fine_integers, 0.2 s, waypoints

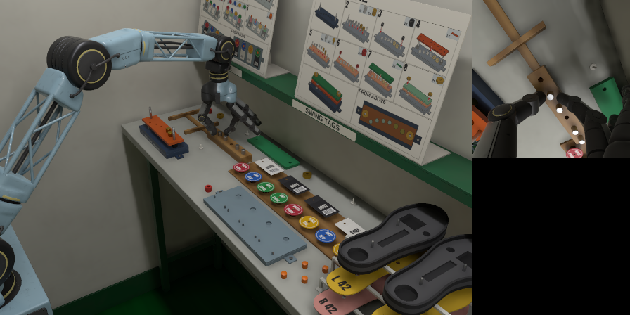R 853 185 49, 0 0 -100, 79 -62 0, 19, tips 0 -22 175, 30 124 157, 0 20 178, -30 122 159. Base. Camera 68 -1015 783, 50 70 -51, 81 -58 -1
85301,18472,4941,28221,13713,4,1932,0,-2230,17529,3034,12422,15679,0,2033,17783,-3034,12206,15945,0,0,0

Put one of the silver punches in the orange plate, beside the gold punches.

85299,18481,4903,28216,13712,5,2167,0,-2340,17556,3034,12359,15711,0,2082,17797,-3034,12471,15706,4,1,0
